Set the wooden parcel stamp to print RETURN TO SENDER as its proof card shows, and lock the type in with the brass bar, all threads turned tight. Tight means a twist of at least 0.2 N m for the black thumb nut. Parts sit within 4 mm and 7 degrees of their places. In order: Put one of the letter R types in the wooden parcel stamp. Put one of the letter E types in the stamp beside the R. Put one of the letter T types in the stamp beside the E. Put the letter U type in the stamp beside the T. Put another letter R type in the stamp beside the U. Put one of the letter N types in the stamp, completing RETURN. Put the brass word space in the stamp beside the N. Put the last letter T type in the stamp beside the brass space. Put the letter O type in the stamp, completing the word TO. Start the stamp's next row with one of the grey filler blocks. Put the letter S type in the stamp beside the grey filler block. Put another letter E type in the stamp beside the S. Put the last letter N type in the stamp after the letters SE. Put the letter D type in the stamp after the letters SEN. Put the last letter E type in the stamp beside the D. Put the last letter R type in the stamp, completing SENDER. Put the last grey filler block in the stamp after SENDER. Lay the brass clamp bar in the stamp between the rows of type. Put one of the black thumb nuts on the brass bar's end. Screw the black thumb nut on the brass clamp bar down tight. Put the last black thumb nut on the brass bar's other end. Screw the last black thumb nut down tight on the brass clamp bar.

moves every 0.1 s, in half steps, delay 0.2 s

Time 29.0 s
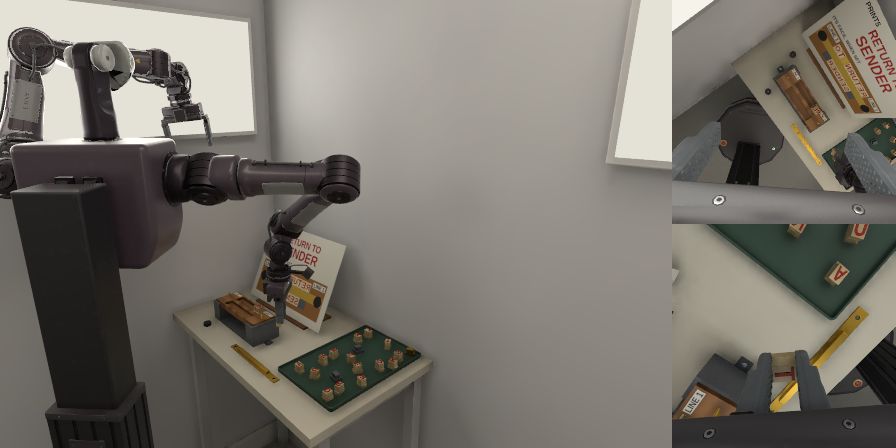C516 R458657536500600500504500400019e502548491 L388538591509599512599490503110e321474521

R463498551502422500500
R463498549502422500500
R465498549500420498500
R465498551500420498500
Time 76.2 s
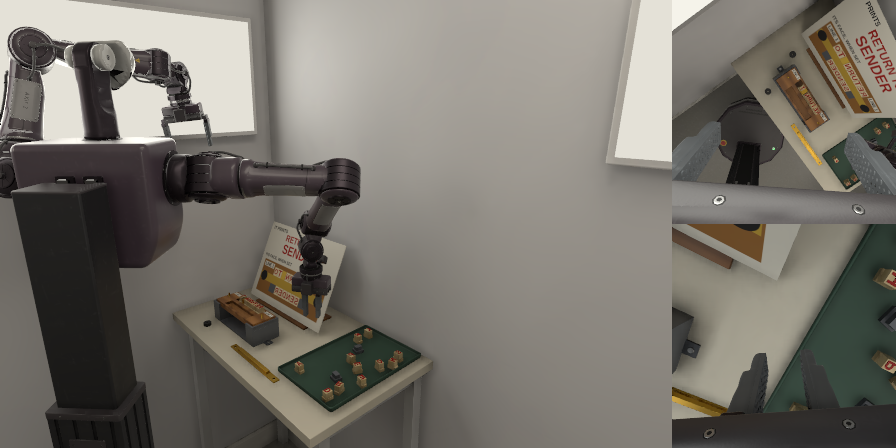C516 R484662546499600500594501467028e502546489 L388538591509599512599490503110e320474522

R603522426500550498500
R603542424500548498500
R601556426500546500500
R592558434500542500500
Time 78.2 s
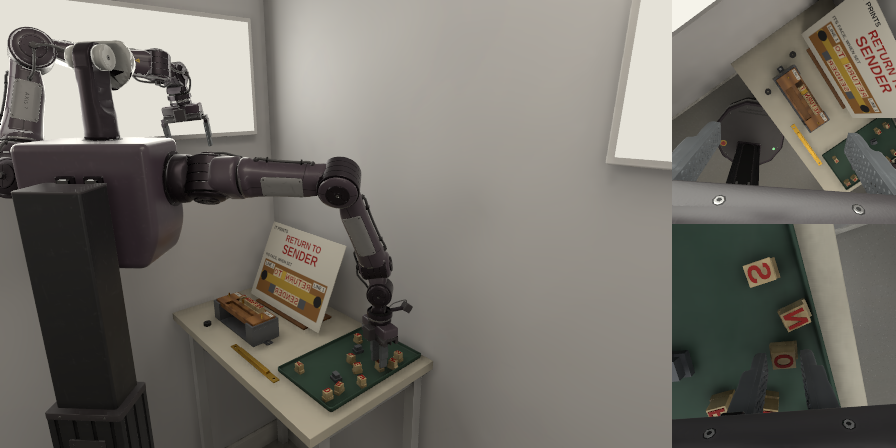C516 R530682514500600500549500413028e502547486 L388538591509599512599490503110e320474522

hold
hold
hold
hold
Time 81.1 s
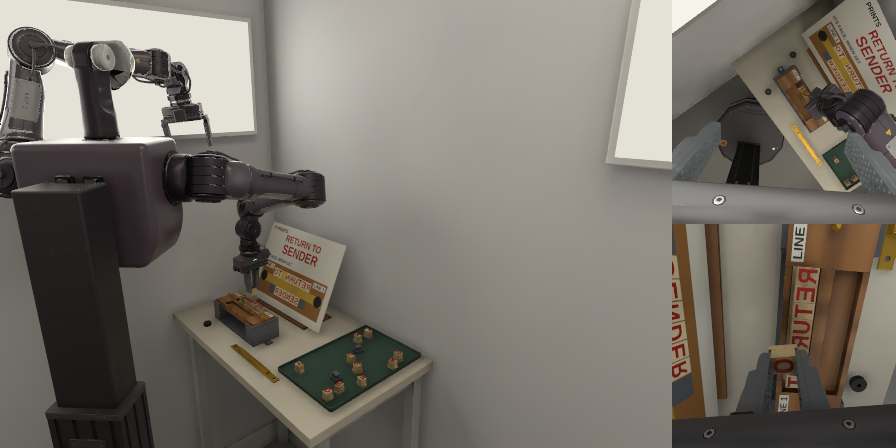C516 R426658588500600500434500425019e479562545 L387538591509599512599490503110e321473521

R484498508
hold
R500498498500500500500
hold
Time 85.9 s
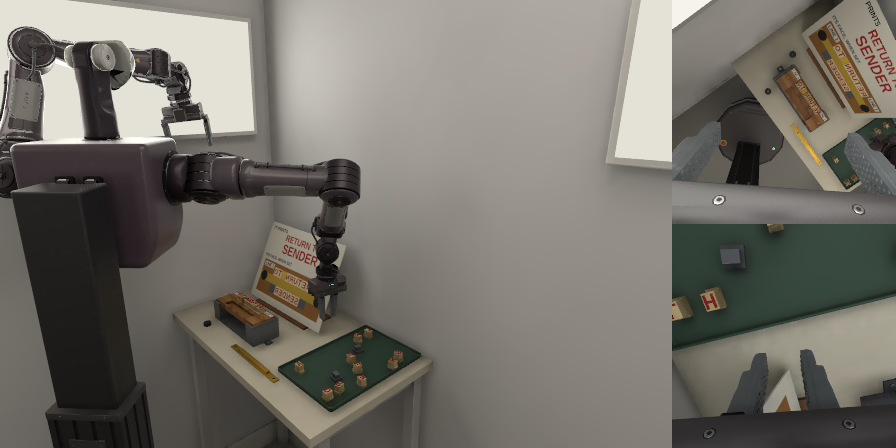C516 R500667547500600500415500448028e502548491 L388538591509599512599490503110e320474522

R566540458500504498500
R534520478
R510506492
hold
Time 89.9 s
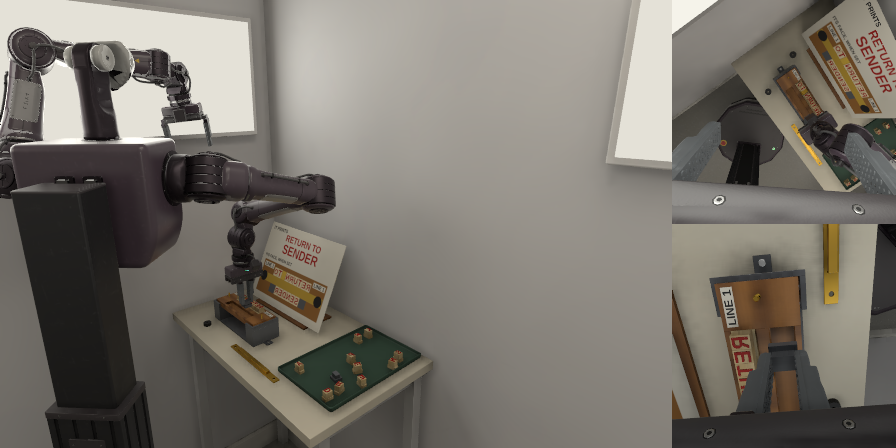C516 R428658565500600500425500434019e488563533 L387538591509599512599490503110e321474521

hold
hold
hold
R498498500
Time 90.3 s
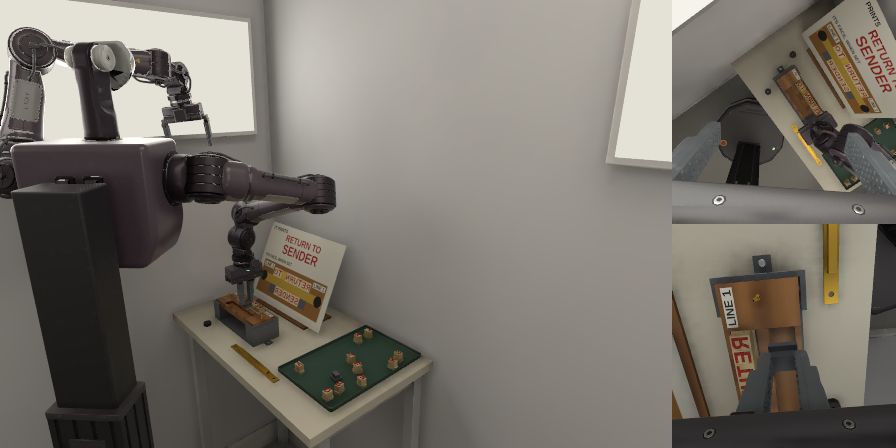C516 R428658565500600500425500434019e488563533 L388538591509599512599490503110e321474521

hold
hold
hold
hold
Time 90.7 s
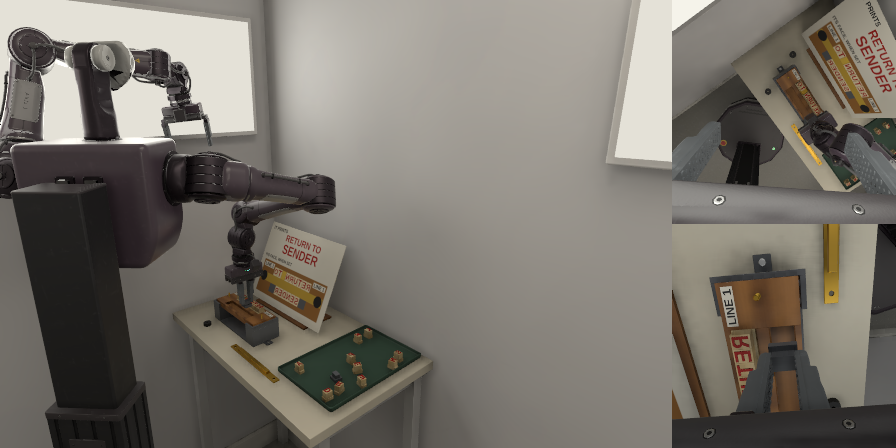C516 R428658565500600500425500434019e488563533 L388538591509599512599490503110e321474521

R499512498
R499526498
R499530498
R499528496
R501524496
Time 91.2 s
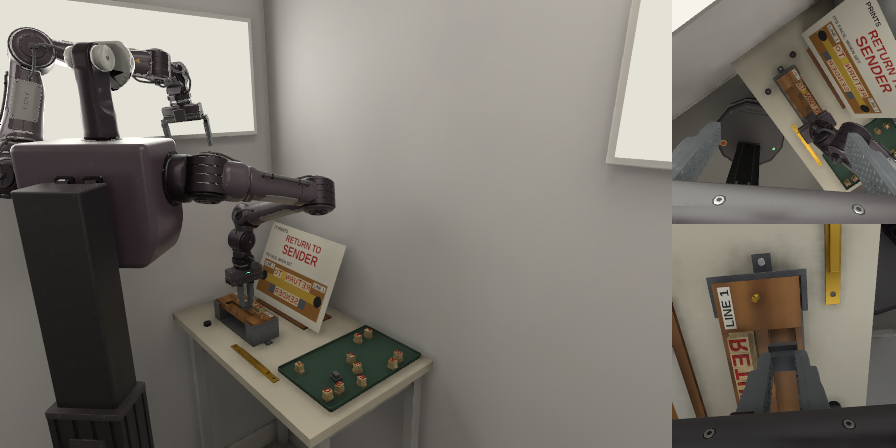C516 R428662565500600500425500434019e488566533 L387538591509599512599490503110e321474521

R499520494
R499512494
R499504494
R499502496
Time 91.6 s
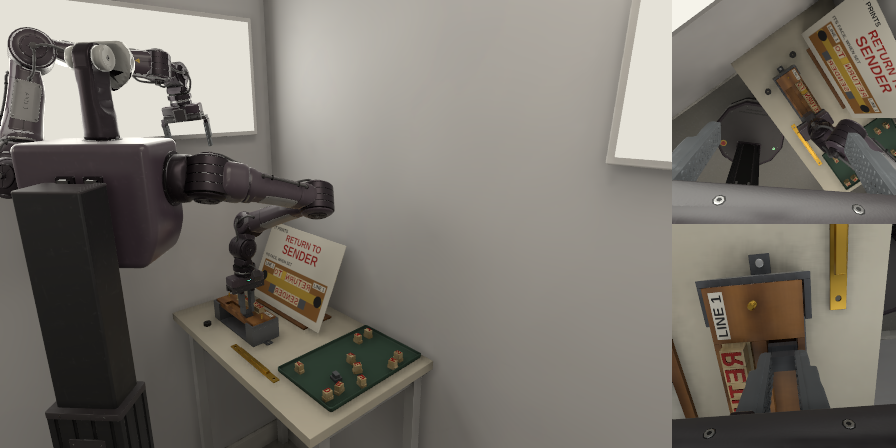C516 R428668564500600500425500434019e487567533 L388538591509599512599490503110e321474521

R499504496
hold
hold
R499500498500500500510
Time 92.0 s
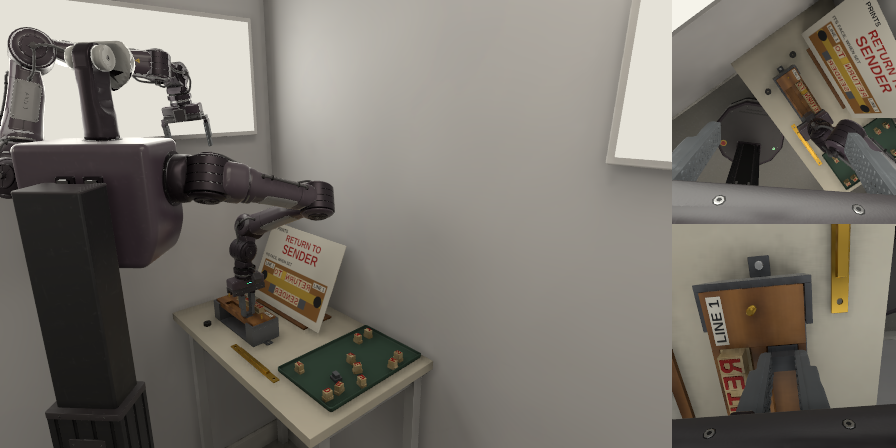C516 R428668564500600500425500434019e487568532 L387538591509599512599490503110e321474521

R499500498500500500509
hold
hold
hold
hold
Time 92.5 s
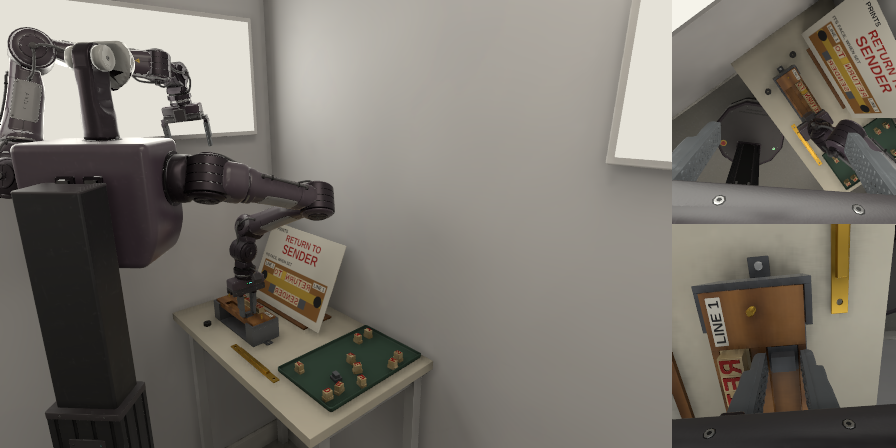C516 R428669564500600500425500434029e487568532 L388538591509599512599490503110e321474521

R497496497
R497486497
R500474498
R516464496500506500500
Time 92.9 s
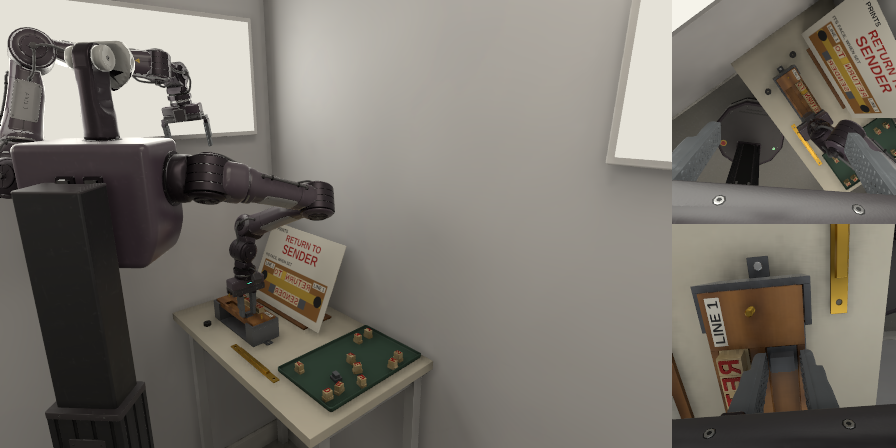C516 R428668564500600500425500434028e487568532 L388538591509599512599490503110e321474521

R536464488500516500500
R570478476500528500500
R604492464500540500500
R620498457500546500500
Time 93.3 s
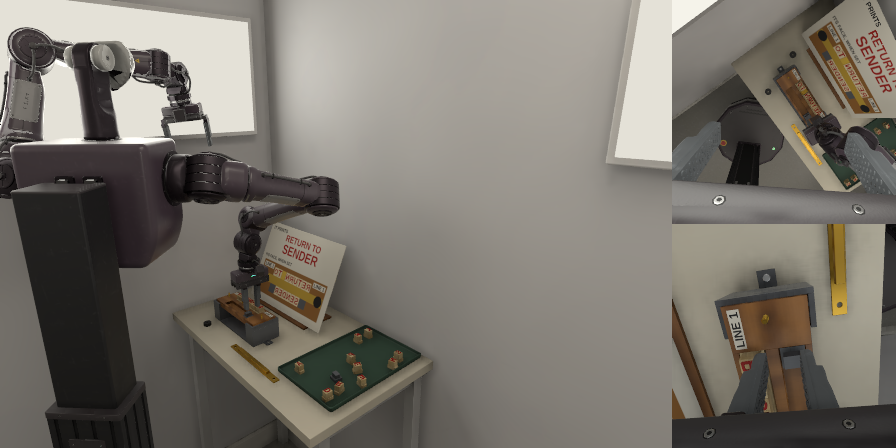C516 R434661562500600500420500441028e491564528 L387538591509599512599490503110e321474521

R622498458500548500500
R621498460500548498500
R621498460500548498500
R621498460500548500500
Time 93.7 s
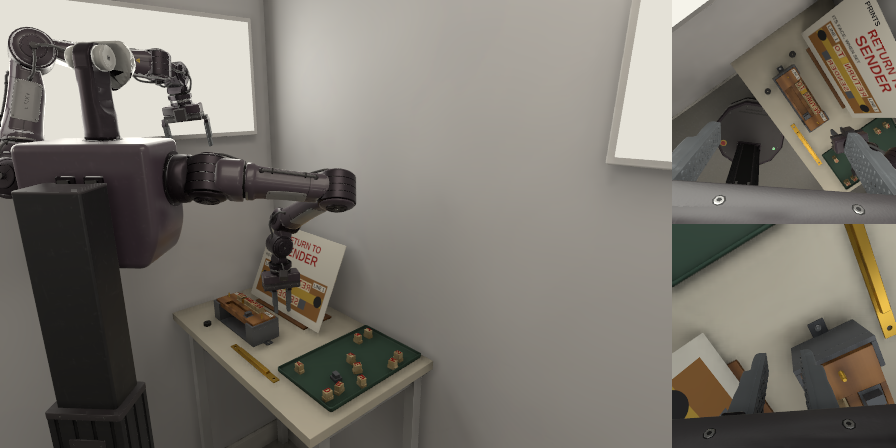C516 R465661552500600500403500477028e502553501 L388538590509599512599490503110e321474522

R622498458500548500500
R624498458500546500500
R624498458500548500500
R623500460500548498500e497488468
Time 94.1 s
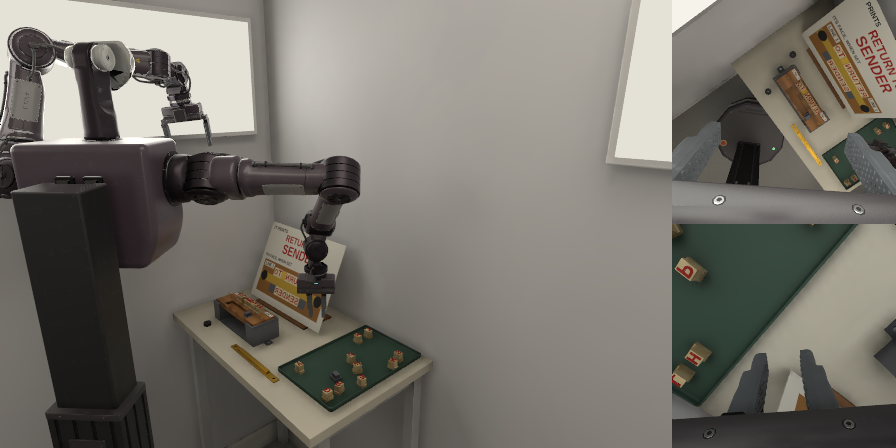C516 R489661545500600500400500509028e502546489 L387538591509599512599490503110e320474522

R622504458500548498500
R621522460500548500500
R620542457500546500500
R617558461500546498500
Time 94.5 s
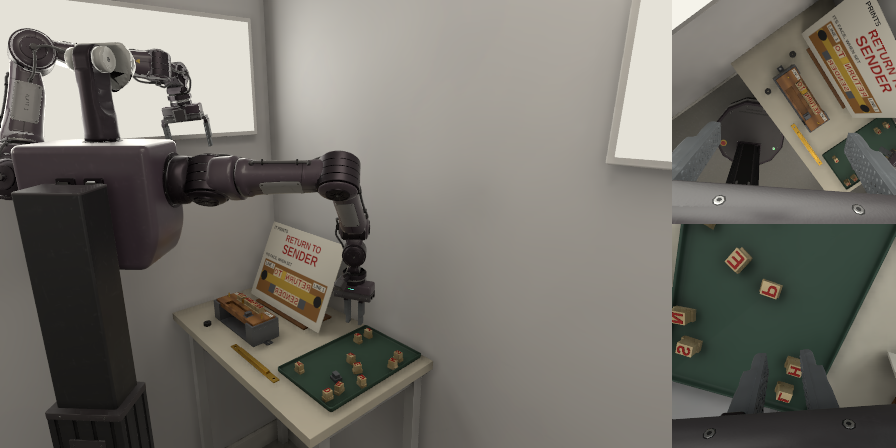C516 R517662536500600500411500545028e502542482 L388538591509599512599490503110e321474521

R609560465500542498500
R577542473500530498500
R541522483500516498500e498522534
R515508491500508498500
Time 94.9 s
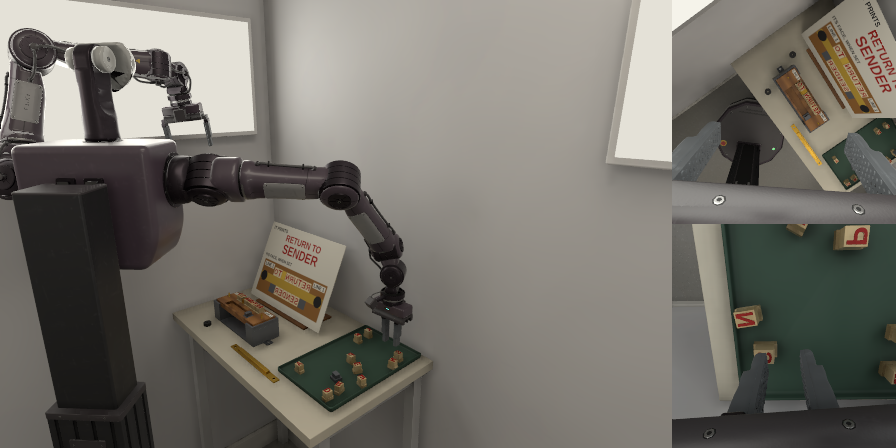C516 R542675528499600499430500572028e502549491 L388538591509599512599490503110e321474521

hold
R497498497
hold
hold
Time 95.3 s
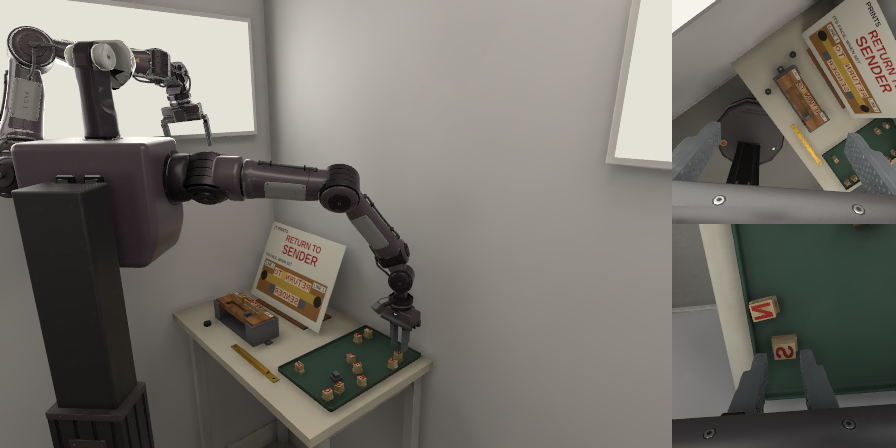C516 R546677526500600500434500576028e502552495 L387538591510599512599490503110e320473522

hold
R496508499
R496516499
R496520499
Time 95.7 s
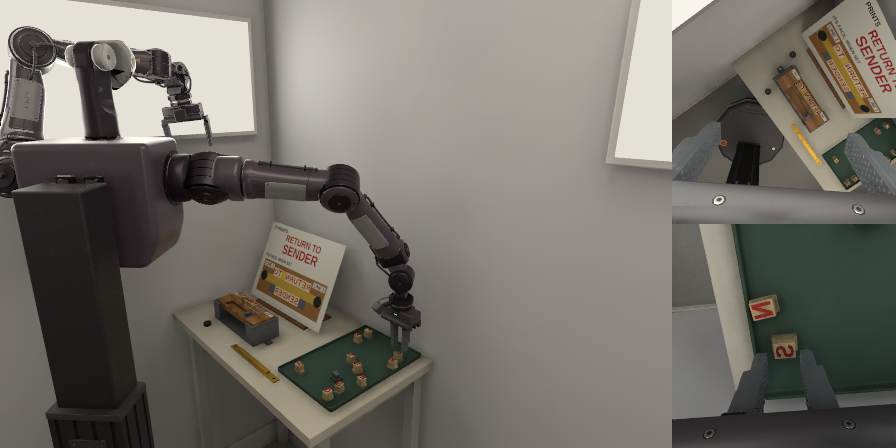C516 R546678526500600500434500575028e502552495 L388538591509599512599490503110e320473522

R498520500
R498516500
R500508498500500500486
R497504497
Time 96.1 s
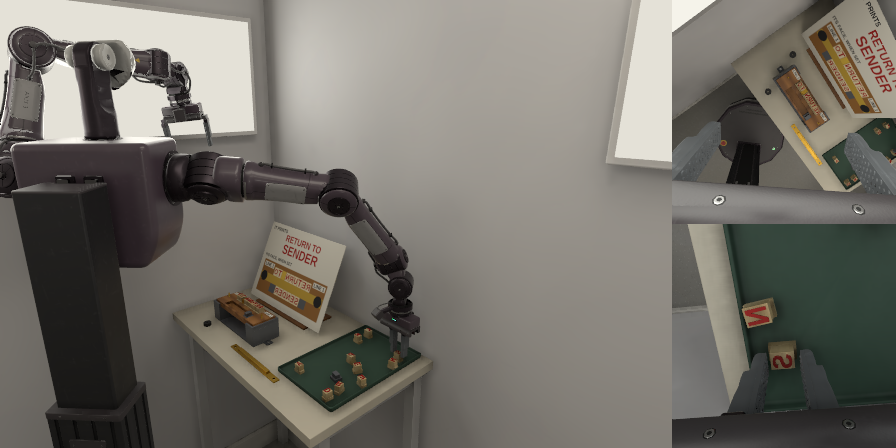C516 R546683527500600500434500575028e501556498 L387538591509599512599490503110e320473522

hold
hold
R499496498
hold
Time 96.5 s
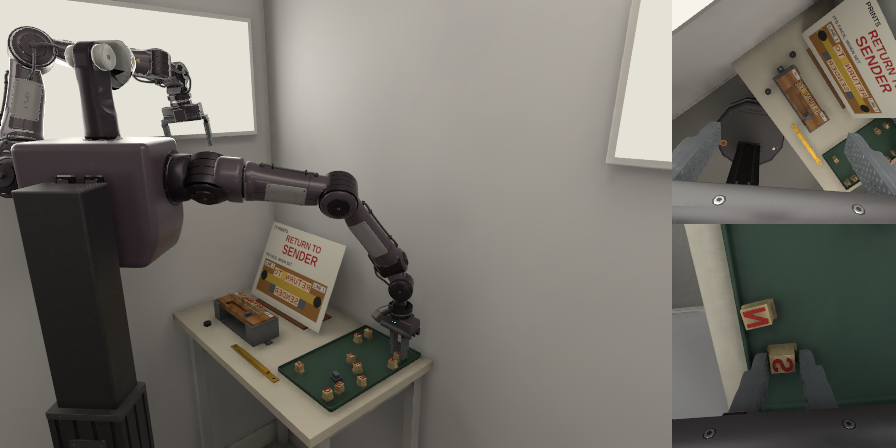C516 R546684527500600500434500575020e501556499 L388538591509599512599490503110e320473522

R499494498
R499482498500500498492
R496464499500498498500
R481434503500494500500
R460408511501488502500
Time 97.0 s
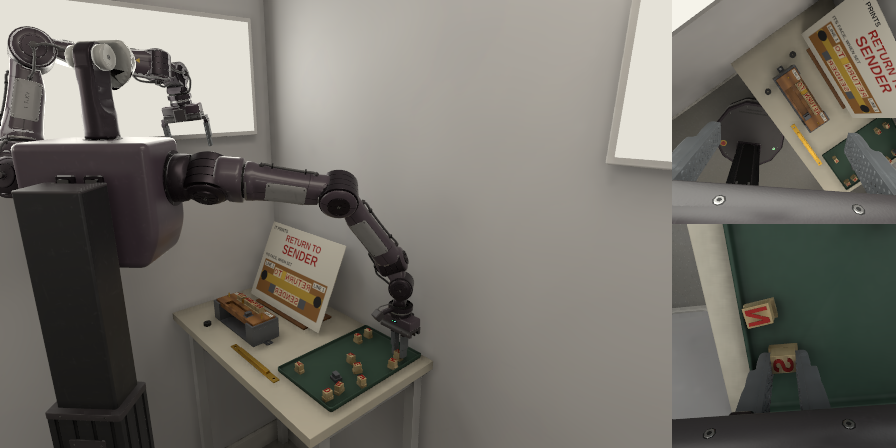C516 R546681527501600500434501575019e502553496 L388538591509599512599490503110e320473522

R424402523500474502500
R391414535500460502500e494464439
R373446541500452500500e495486464
R368478544500452500500
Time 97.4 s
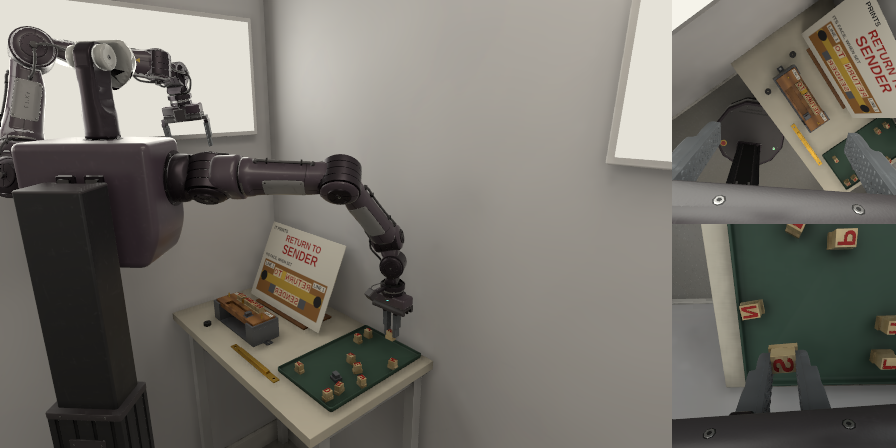C516 R534662531500600500424500564019e502542481 L388538591509599512599490503110e320474522

R367494546500452502500
R368500544498452501500
R368500544500452500500
R368498542500452500500
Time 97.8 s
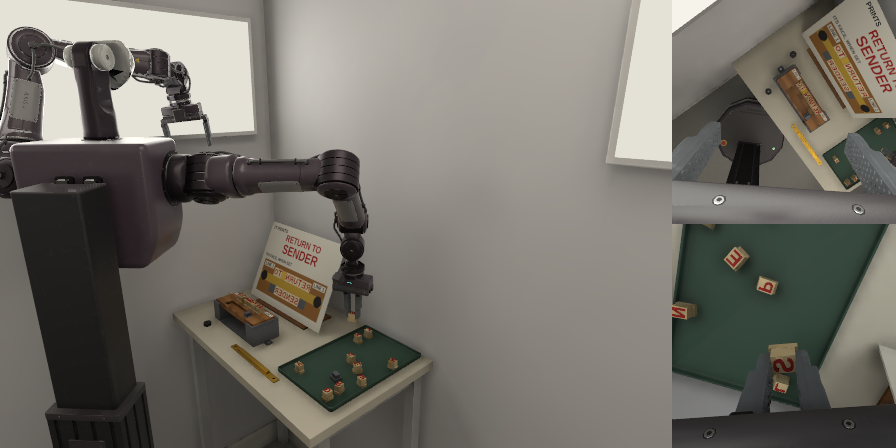C516 R509657539500600500407500537019e501542481 L387538591509599512599490503110e321474522

R368498542500452500500
R368498542500452500500
R368498544500452502500
R368500544500452502500e483542601
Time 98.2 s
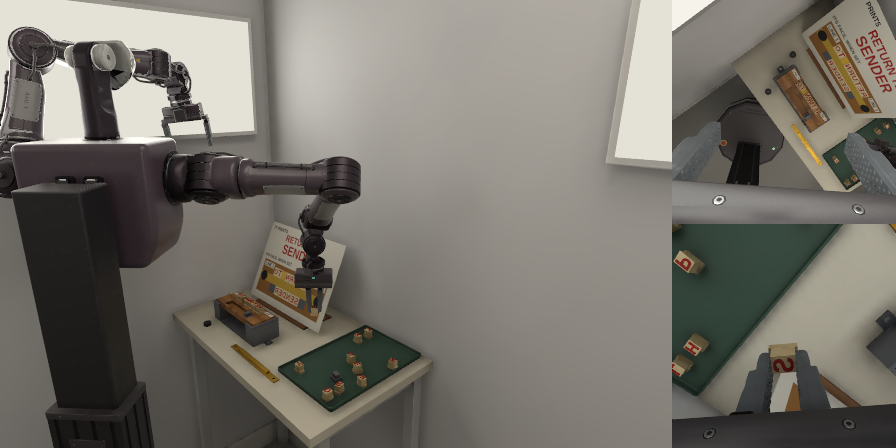C516 R480658549500600500400500500019e502547492 L388538591509599512599490503110e320474522

R370500544500452500500e470540614
R372498545500452500500
R371498540500454500500
R380498536502458500500
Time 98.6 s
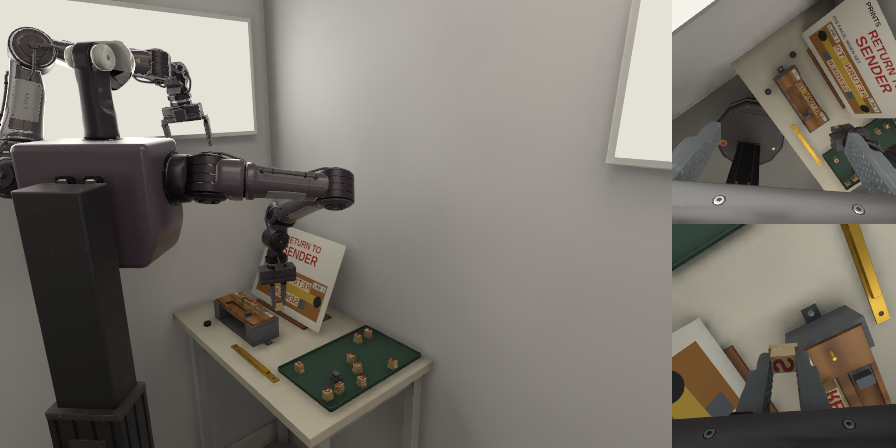C516 R451658560500600500407500463019e499556513 L388538591509599512599490503110e321474522

R413500526502468500500
R451502515500482500500
R478500505500492500500
hold
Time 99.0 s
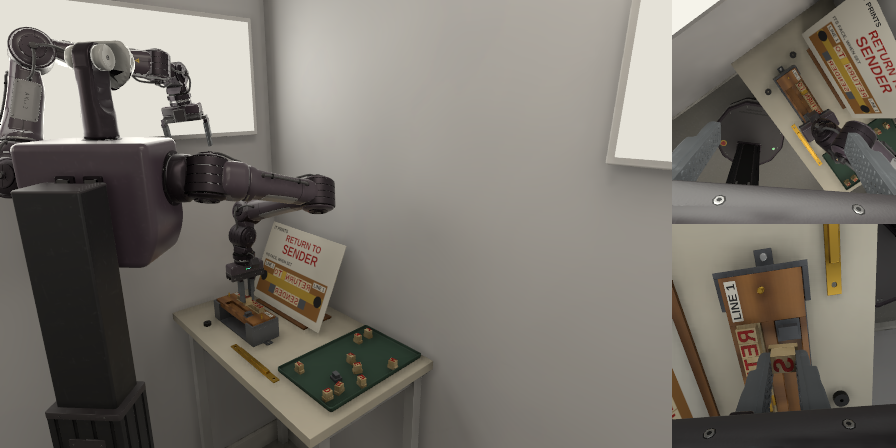C516 R426658568500600500423500436019e487564534 L387538591509599512599490503110e321474521

hold
hold
R498514500
R500528500
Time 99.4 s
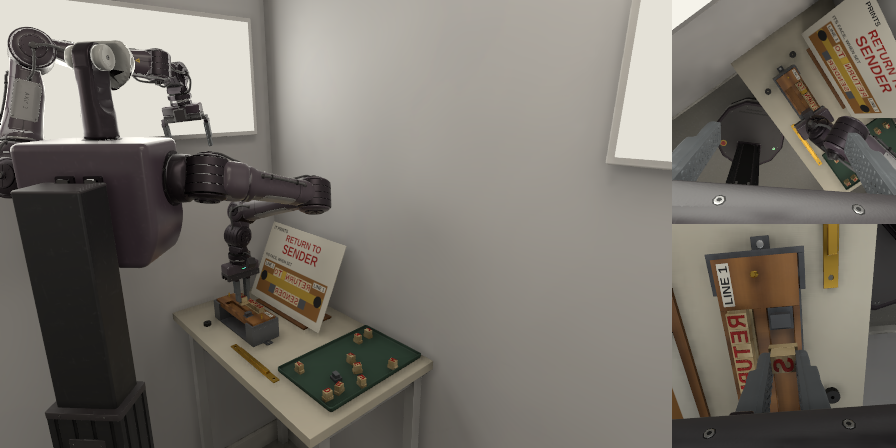C516 R424658569500600500425500434019e485565536 L388538591509599512599490503110e321474521

R500532498
R499530498e495506505
R499524496
R501518494
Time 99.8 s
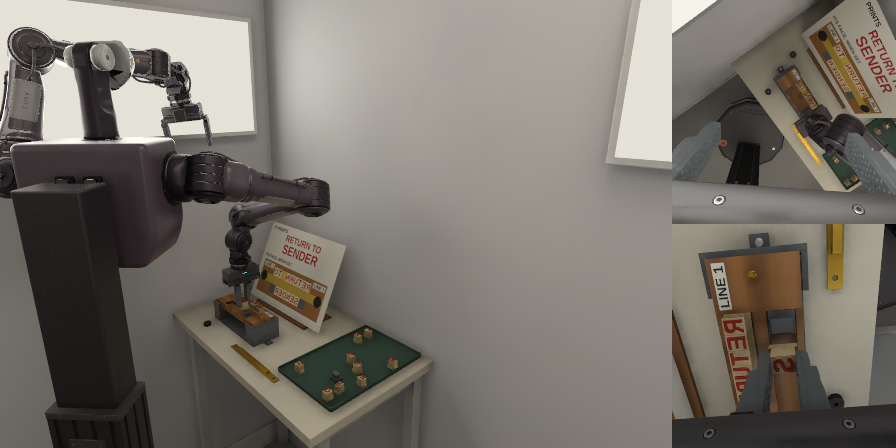C516 R424663569500600500425500434019e484567536 L387538591509599512599490503110e321474522

R501512494
R502506492
R499504494
R499504496
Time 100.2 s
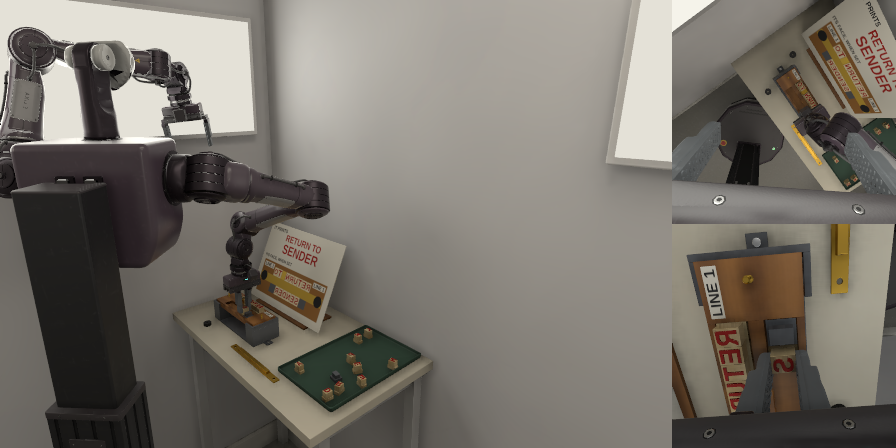C516 R425668568500600500425500434019e484568537 L388538591509599512599490503110e321474521

hold
hold
R499498498500500500500
hold
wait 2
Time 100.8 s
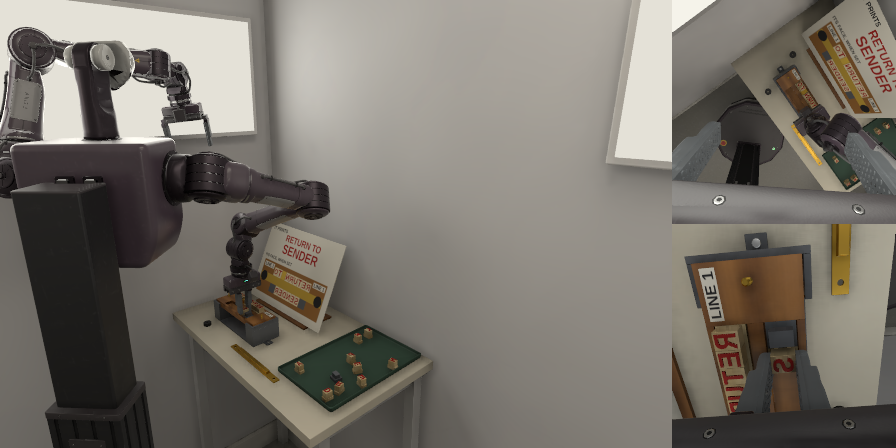C516 R425668568500600500425500434019e484568536 L388538591509599512599490503110e321474522

R499498498500500500510
R499498498500500500509
hold
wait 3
R498494500
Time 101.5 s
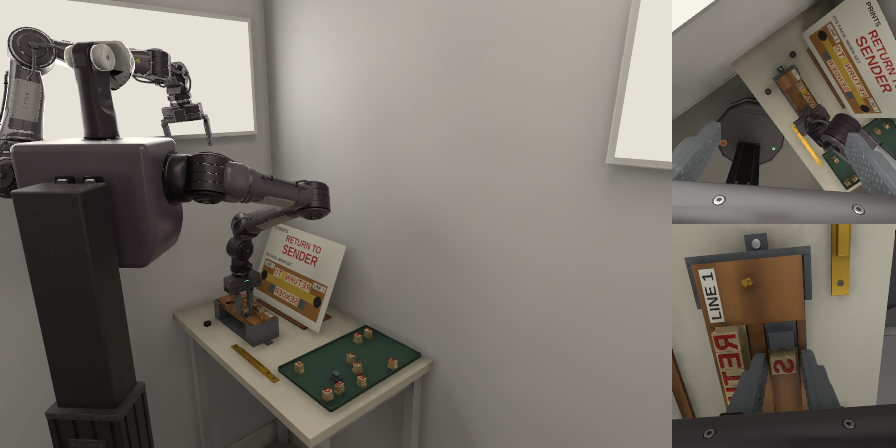C516 R425668568500600500425500434028e484568536 L388538591509599512599490503110e321474521

R496482499
R503470495500496500500
R519464480500490498500
R544470461500482498500
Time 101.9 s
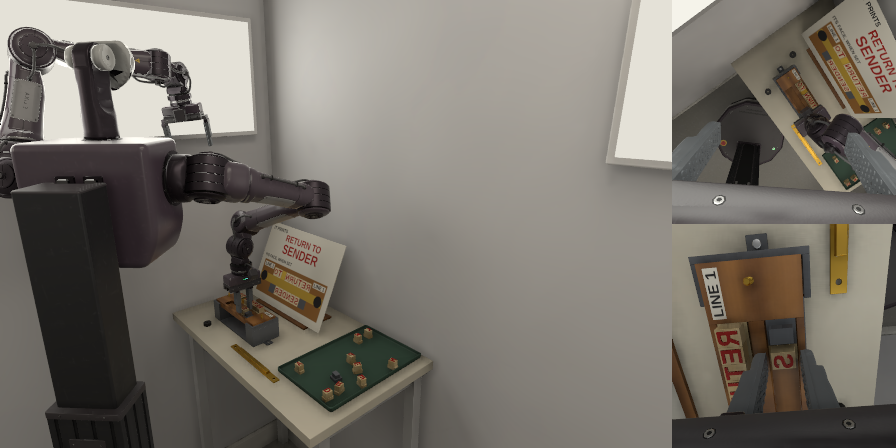C516 R425666568500600500425500434028e485568536 L387538591509599512599490503110e321474522

R575484438500468500500
R598494419500458500500
R606498413500454500500
R606500411500452500500
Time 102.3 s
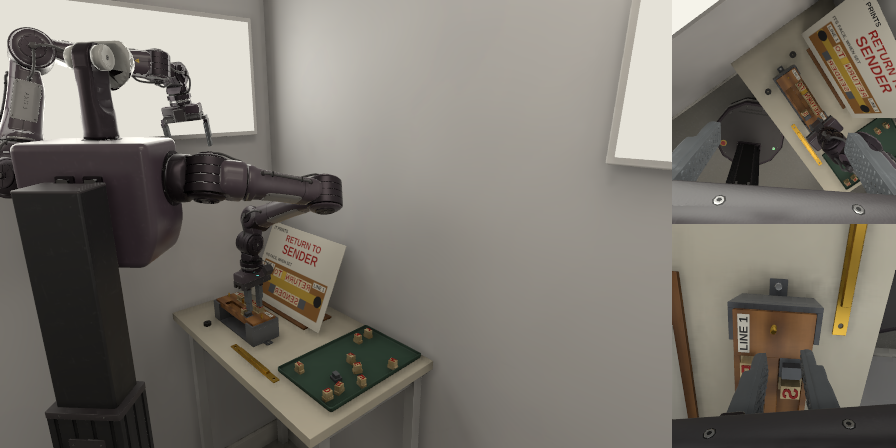C516 R441661556500600501443501418028e497559518 L388538591509599512599490503110e321474522

R606500413500452500500
R603498414498452500500
R603498414498452500500
R605498415500454500500e485444395
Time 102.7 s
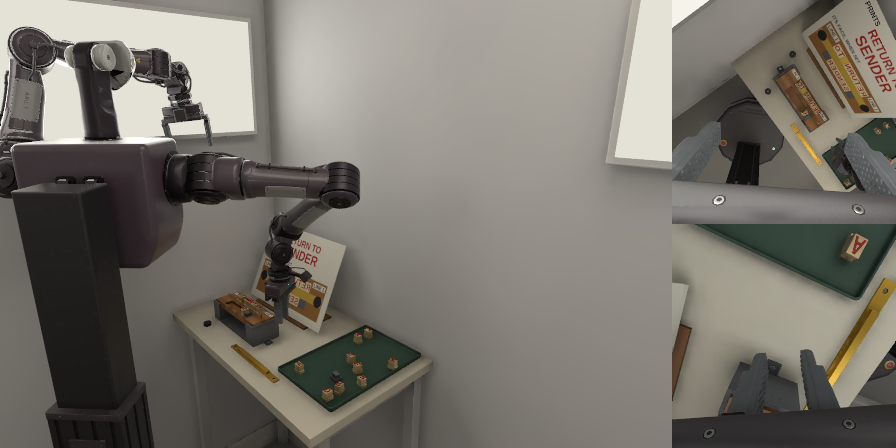C516 R462661539500600500471500404028e502550496 L388538591509599512599490503110e321474522

R608500413500454500500e478446406
R608508413500452498500e477456433
R606526413500452498500
R603544416500452500500
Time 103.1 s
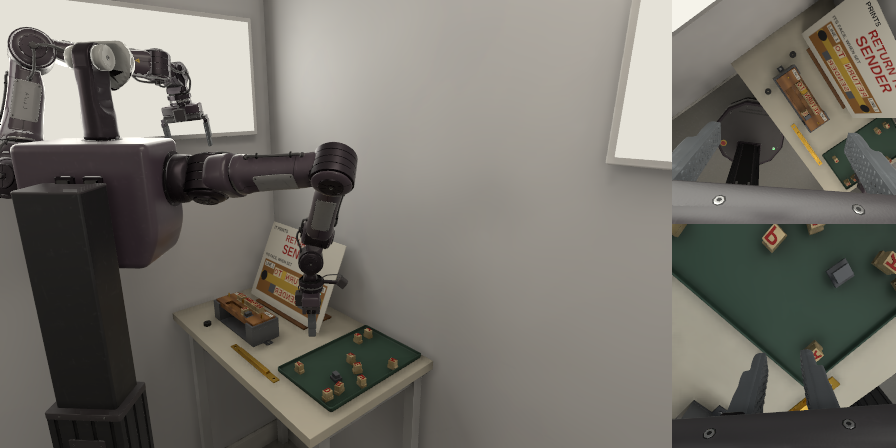C516 R486661520500600500507500400028e499537473 L387538591509599512599490503110e321474522

R602560418500454500500
R590560427500460500500
R560540449500472498500
R531520473500484498500
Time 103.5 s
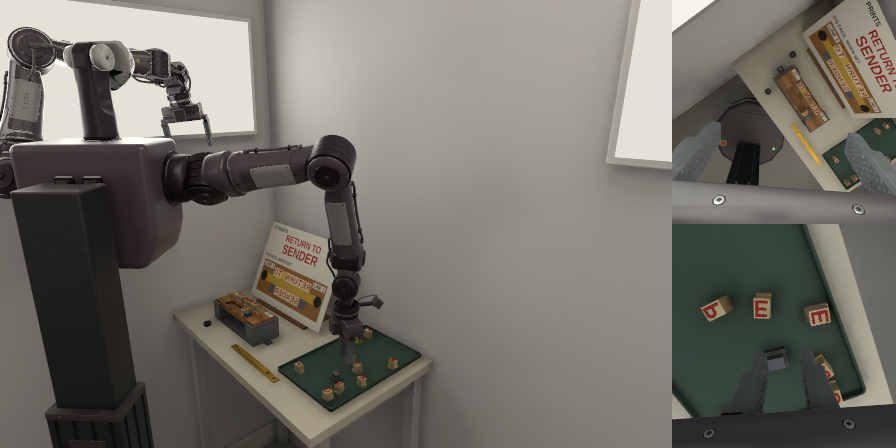C516 R509673501500600500541500409028e498534471 L387538591509599512599490503110e321474522

R509506488
R499498496
hold
hold
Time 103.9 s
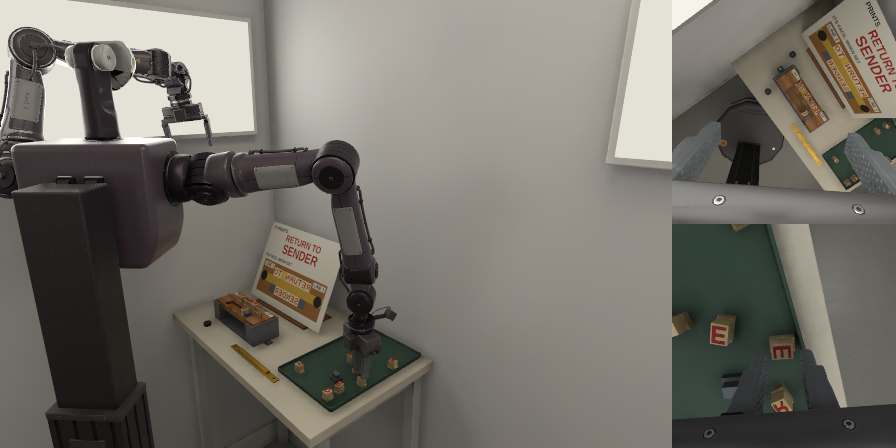C516 R516677496500600500550500413028e500536475 L388538591509599512599490503110e320474522

R498508501
R498518501500502500500
R498522500
R499520498
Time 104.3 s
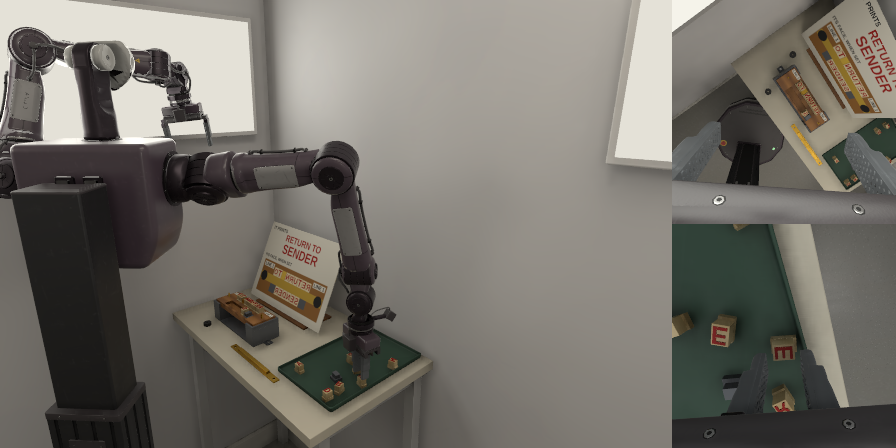C516 R516679497500600500550500413028e500537475 L388538591509599512599490503110e321474522

R498514500
R497510497500500500486
hold
hold
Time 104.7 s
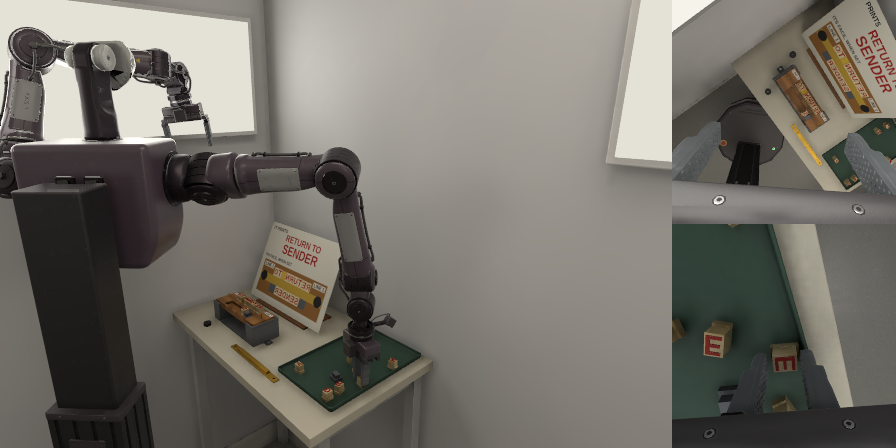C516 R516683497500600500549500413028e501540479 L388538591509599512599490503110e320474522

hold
R498498500
hold
R498496500502500499491
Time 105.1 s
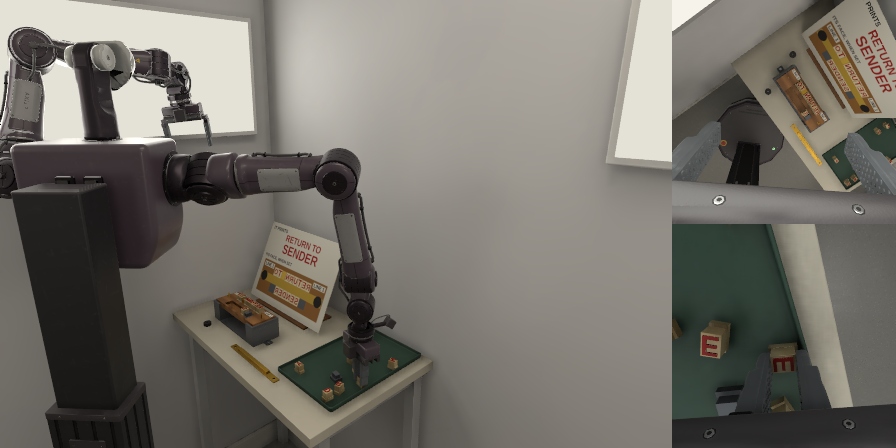C516 R516683496500600500549500413020e501541480 L388538591509599512599490503110e320474522

R498486500
R496470499500502500500e494486474
R488438505500504500500
R473412516500510500500
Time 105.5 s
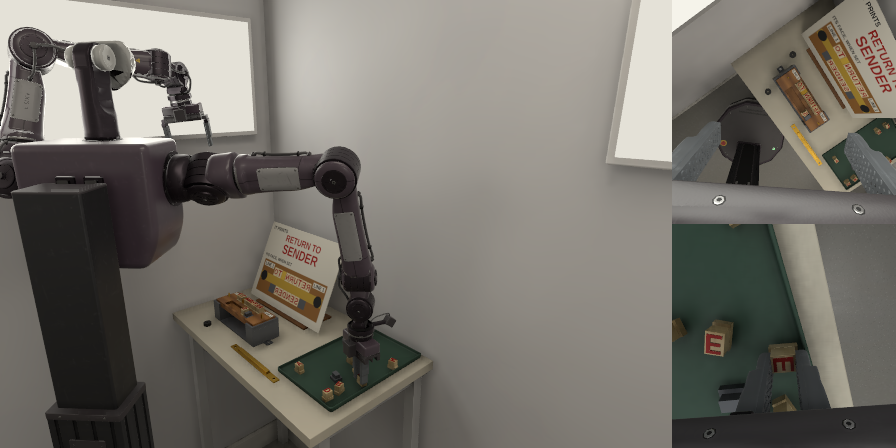C516 R516681497500600500549500413019e501540479 L388538591509599512599490503110e321474522

R444406536500522502500
R417414562500534502500
R403442577498540500500
R398474580498542500500e512528517
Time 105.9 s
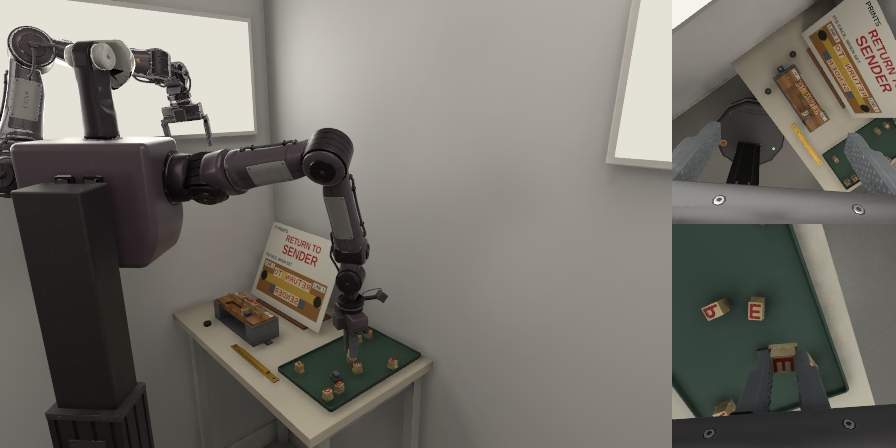C516 R507663503500600501538501407019e496530466 L387538590509599512599490503110e320473522

R396492581500542500500e522544536
R398496582502542500500
R396498580500542500500
R394498579500542502500
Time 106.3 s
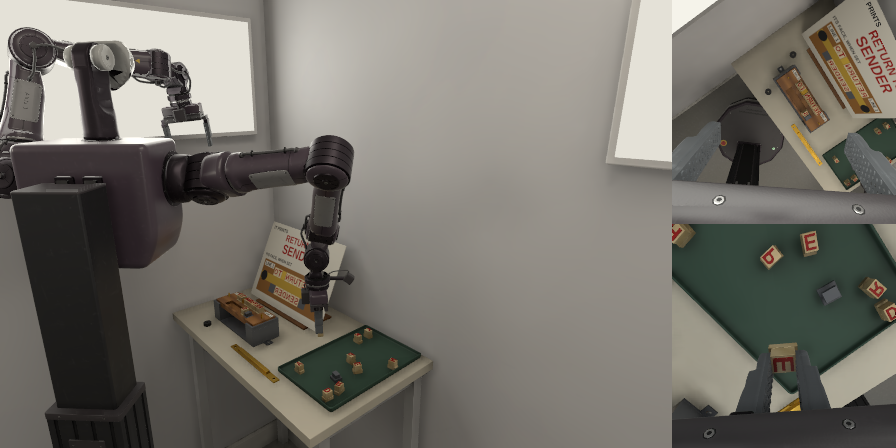C516 R485657521501600500506500400019e497534468 L388538591509599512599490503110e321474522

R394498579500542500500
R394498581500542500500
R396500580500542500500
R398500578500544500500
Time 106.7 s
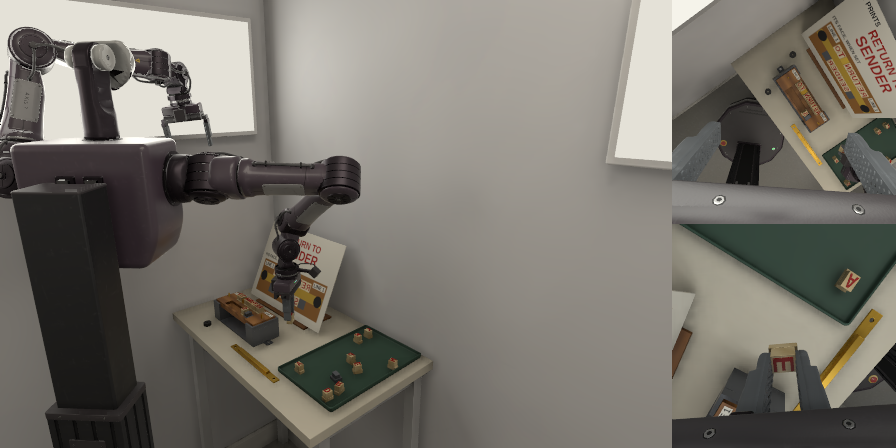C516 R462657539500600500475500403019e502546488 L387538591509599512599490503110e321474522

R397498578500544500500e462546631
R397498578502544500500
R399498576502542500500
R405500569500538500500
